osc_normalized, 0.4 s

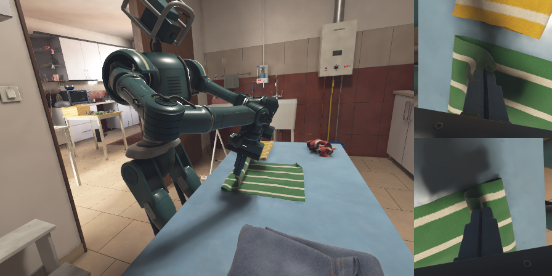R 388 -129 873, -31 0 -95, -95 0 31, 1. L 394 116 874, -31 1 -95, 95 0 -31, 2. Base. Camera 574 -763 1172, -40 88 -25, 91 40 -8

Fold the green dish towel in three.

[0.164, 0.009, -0.158, -0.001, 0.109, 0.002, 1.00, 0.167, 0.011, -0.156, 0.012, 0.106, 0.000, 1.00, 0.000, 0.000, 0.000]
